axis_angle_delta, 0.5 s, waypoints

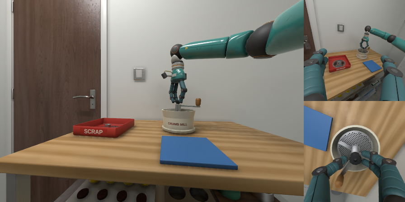R 576 -364 147, 0 0 -100, 99 -15 0, 33, tips 0 -25 145, 12 25 146, -12 25 146. L 440 179 318, 48 -87 -7, -87 -49 8, 126, tips 0 75 145, 12 -74 147, -12 -74 147. Base. Head -25 0. Camera 179 -38 142, 91 -42 0, -42 -91 0

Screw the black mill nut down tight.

right position: -0.1 -0.1 0.0; rotation: -0.02 -0.01 -1.00 1.4; gripper: 1.8; thumb: 0.0 1.1 -0.3; index: 0.0 -0.9 -0.2; middle: 0.0 -0.9 -0.2
left position: 0.0 0.0 0.0
base: 0.0 0.0 0.0
head: 0.0 -0.1
